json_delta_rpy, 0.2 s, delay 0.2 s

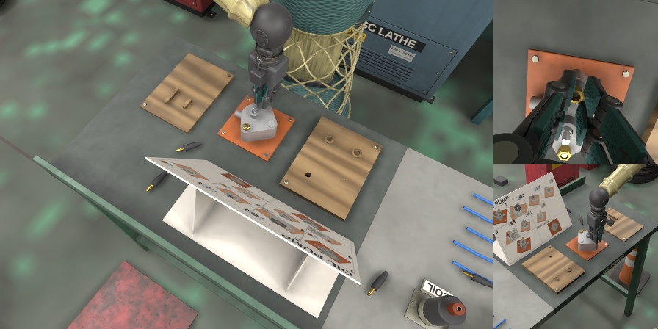R 622 -64 85, 0 -1 -100, 39 92 -1, 13. Camera 1184 45 824, -43 -12 -89, -27 96 0

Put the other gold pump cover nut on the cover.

{"arm": {"position": {"x": 0.0, "y": -0.8, "z": 1.0}, "rotation": {"roll": -0.1, "pitch": 0.0, "yaw": -0.6}, "grip": 0.00}}
